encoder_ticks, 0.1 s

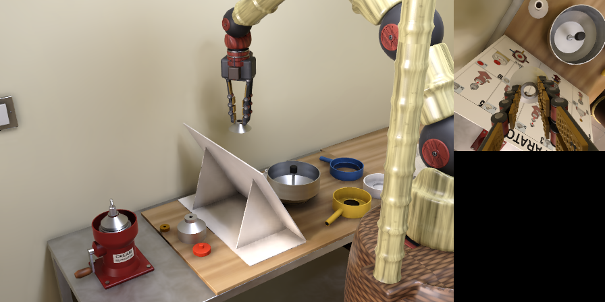R joints -9 34 13 75 0 57 -126, 722 107 1093, 1 0 -100, -70 -71 0, 26. Torso joints 318. Camera -569 737 1656, 82 -37 -43, -43 -90 -3
1948,2434,2195,2901,2044,2700,610,26,318

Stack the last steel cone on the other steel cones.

1893,2408,2189,2910,2047,2729,646,0,318
